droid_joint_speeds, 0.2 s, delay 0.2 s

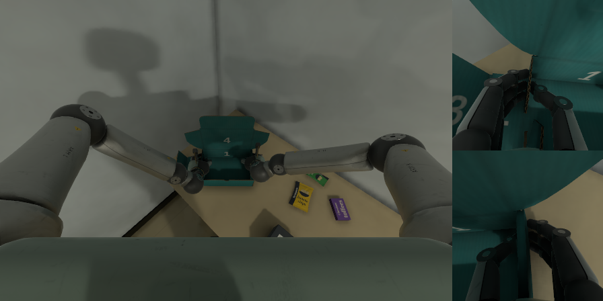R joints 63 34 -115 100 -14 -60 -146, 549 -128 33, 66 0 -75, -2 -100 -1, 5, tips 0 -16 144, 23 7 148, 0 7 147, -23 8 146. L joints 76 21 -142 101 1 -70 -133, 541 117 44, 78 0 -62, 1 -100 2, 0, tips 0 8 144, 23 -5 146, 0 -6 146, -23 -8 147. Torso joints 821. Base. Head 0 57. Camera 121 -2 774, 54 0 -84, 0 -100 0

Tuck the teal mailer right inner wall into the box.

[-0.01, 0.01, 0.02, 0.00, 0.01, 0.00, -0.03, 1.00, 0.000, 0.000, 0.000, 0.000, 0.000, 0.000, 0.000, 0.000, 0.000, 0.000, 0.000, 0.000, 0.00, 0.00, 0.01, 0.00, -0.01, 0.00, 0.00, 1.00, 0.000, 0.000, 0.000, 0.000, 0.000, 0.000, 0.000, 0.000, 0.000, 0.000, 0.000, 0.000, -0.002, 0.001, 0.000, 0.00, 0.00, 0.00]
